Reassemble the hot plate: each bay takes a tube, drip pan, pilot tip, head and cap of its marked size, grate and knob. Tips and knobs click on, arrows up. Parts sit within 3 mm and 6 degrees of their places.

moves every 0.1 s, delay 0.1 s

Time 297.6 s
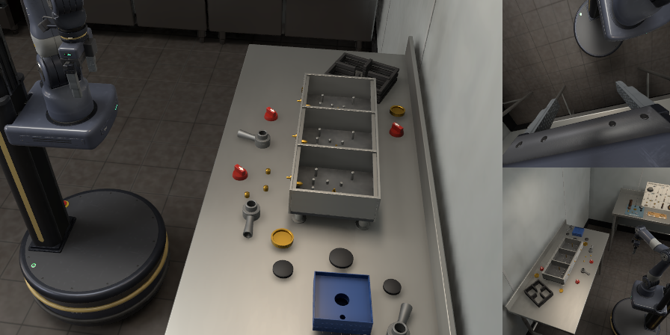C542 R391698553499600500510500599110e347632624

hold
R500497500
R500491500e500491500
R500483500e500482500
R500477500e500478500
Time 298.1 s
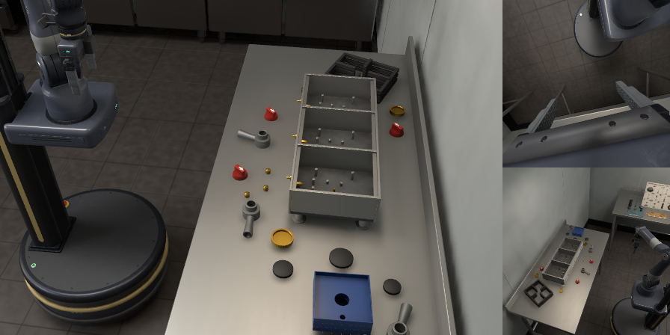C542 R391694553499600500510501599110e347629625

R500474500e500479500
R500477500e500480500
R500480500e500480500
R500482499e500479500
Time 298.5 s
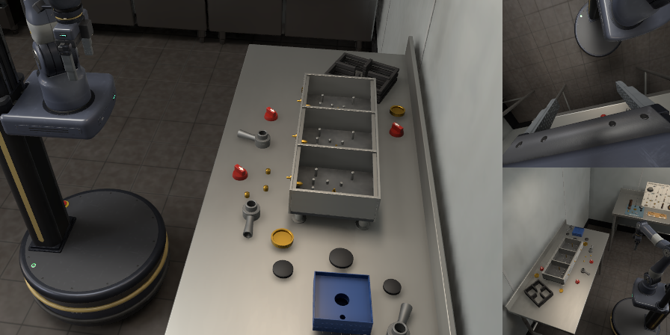C542 R391683553499600500510501599110e347620625

R500486499e500479499
hold
hold
hold
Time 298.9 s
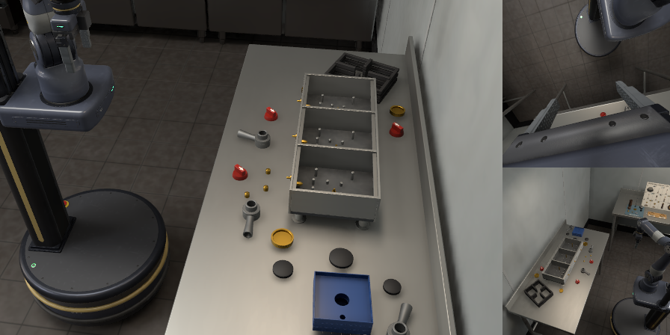C542 R391680552499600500510500599110e347614624

hold
R500499500
hold
B503497500
B508492500
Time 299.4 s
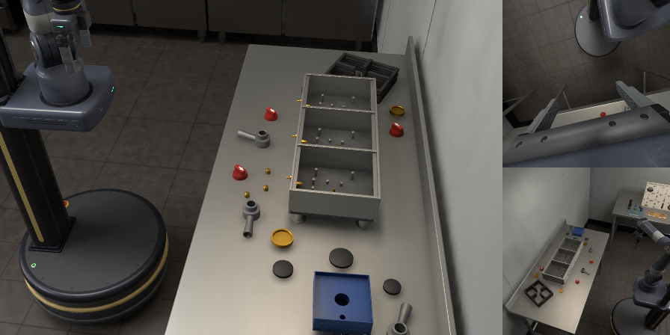C542 R391680552499600500510501599110e347614624

B513486499
B518481499
B523476499
B528471499
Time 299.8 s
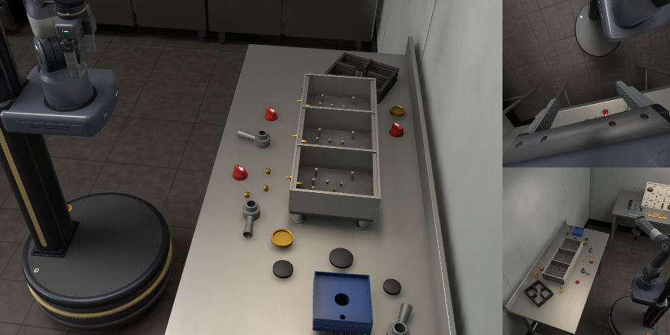C542 R396680545499600499511501599110e351614618

B532466499
R501500499 B536462499
B539459499
B543456498
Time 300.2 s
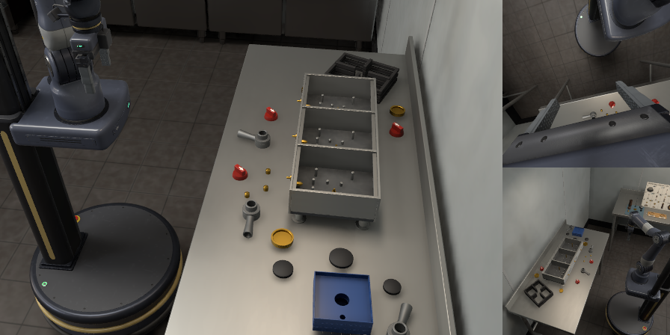C542 R409680528499600499511501599110e364614602

B544454498
B546452498
B548450498
B548450498
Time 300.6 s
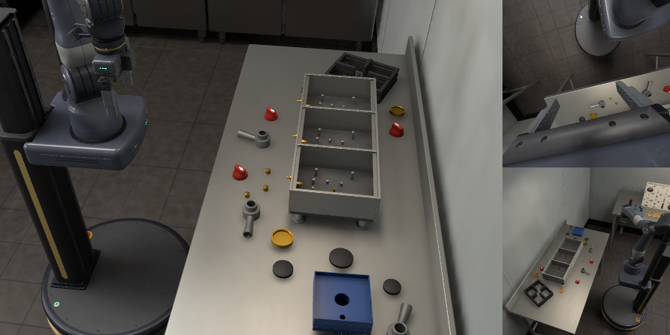C542 R429680501499600500512501599110e386614574

B548450499
B549449499
B548450498
B545453498
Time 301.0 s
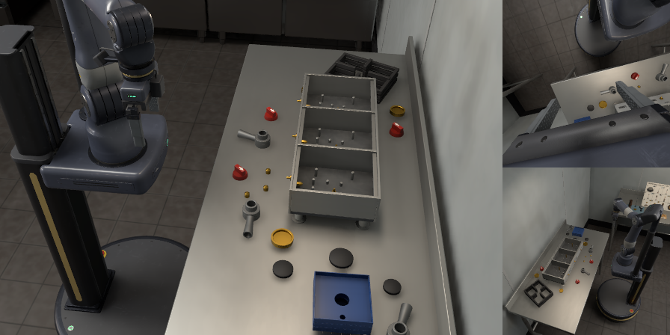C542 R448680476499600500512500599110e405614549

B543455498
B539459499
B536462499
B532467499
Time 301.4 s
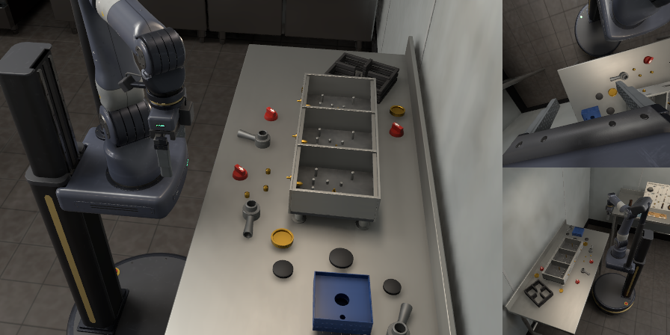C542 R463680455499600500512500599110e420614529

B528472499
B523476499
B518481499
B513485499
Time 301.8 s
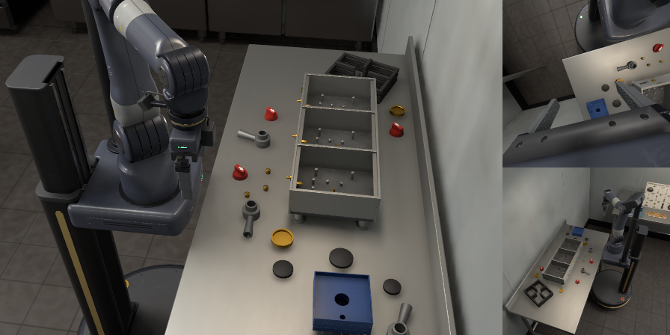C542 R472680443499600500513500599110e429614516

B508491500
hold
hold
hold
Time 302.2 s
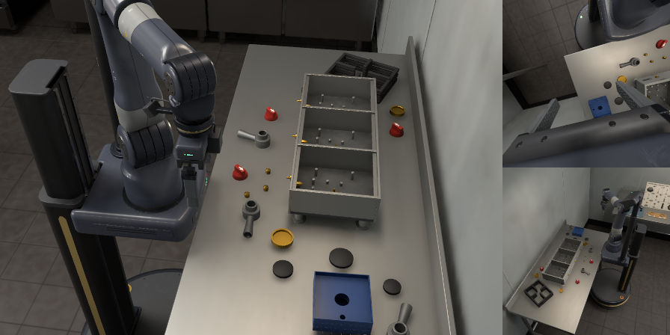C542 R473680441499600500513500599110e431614514

hold
hold
R515511496500500499500
R531521492
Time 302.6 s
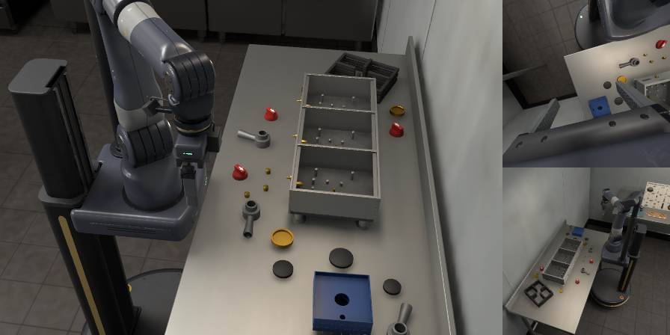C542 R475682441500600499513501599110e432614512

R540528489500501499500
R541528488500501498460
R542529489500501497460
R542529489499501497460
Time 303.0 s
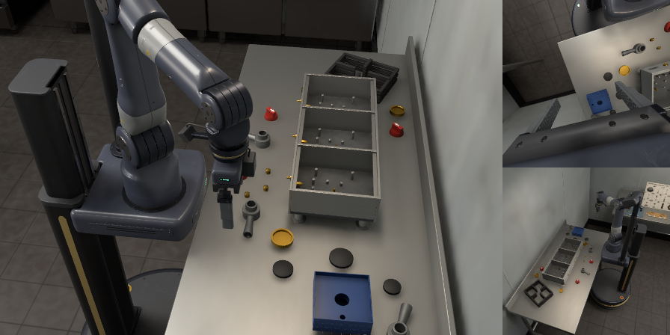C542 R493694436502600500514500599099e441614500

R543530489499501497460
R542529489500501497461
R541529489
R543530488499501498500
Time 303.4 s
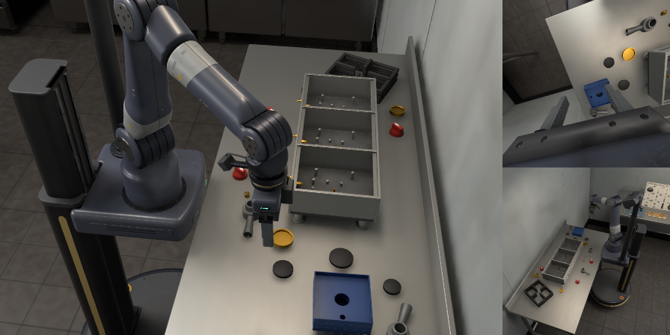C542 R510706431505600499515500599067e450616491

R542529488499501497500
R542529489
R543529489499501497500
R543529488499501497500
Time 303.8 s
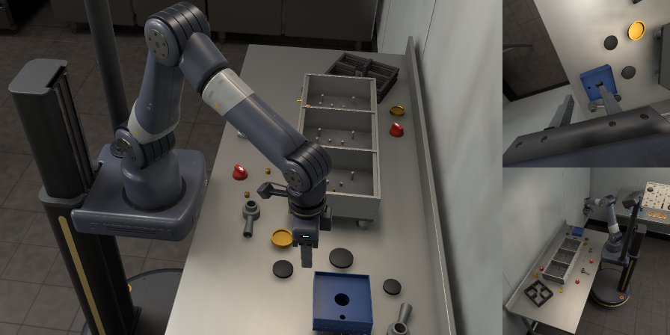C542 R529719426507600499516500599051e465623479

R542529488500501497500
R541529489500500497500
R541528489499500497500
R541528489499501498500
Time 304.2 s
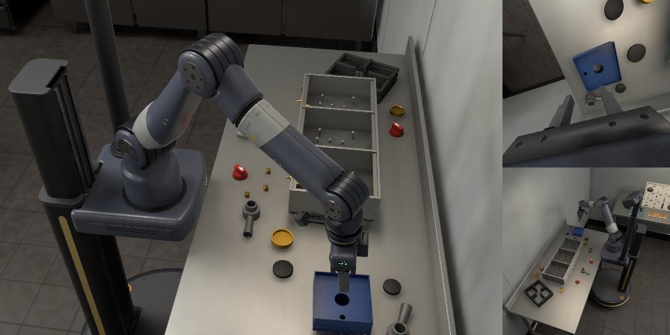C542 R550734420512599498517500599051e484637469

R541528489499501498500
R541528489499501497500
R542529489499501497500
R539529489
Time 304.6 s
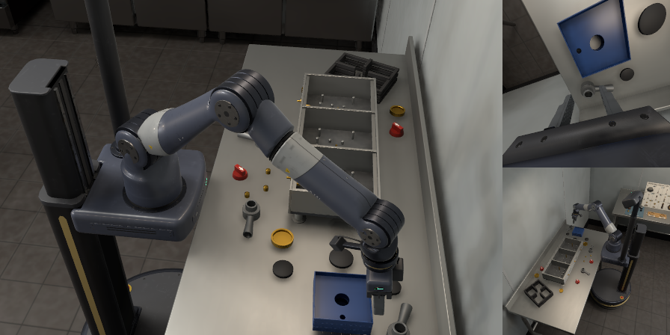C542 R566745416514599497518500598051e494649464

R529530491500500498500
R518528495
R508516498
hold
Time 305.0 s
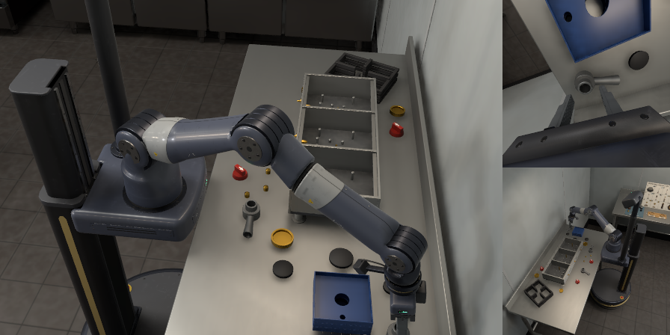C542 R578759413515599497518500598051e505667459

hold
hold
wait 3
R498498500
hold
